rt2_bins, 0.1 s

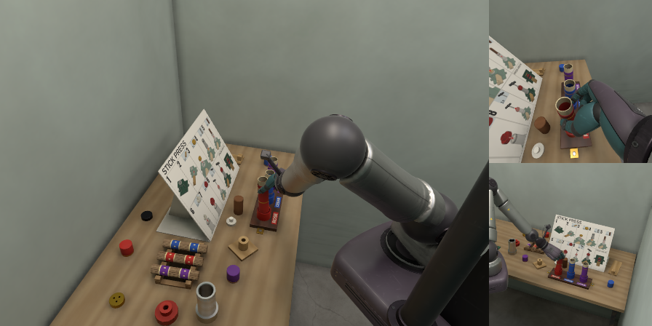R 503 124 147, 53 30 -80, 47 -88 -2, 19, tips 15 21 124, 15 66 125, 7 45 63, -10 42 56, -22 42 51. Base. Camera -173 602 834, 70 -41 -58, -48 -88 4

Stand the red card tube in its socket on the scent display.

0 126 127 124 131 124 128 245 128 128 128 128 128 128 128 128 128 128 128 128 128 128 128 128 128 128
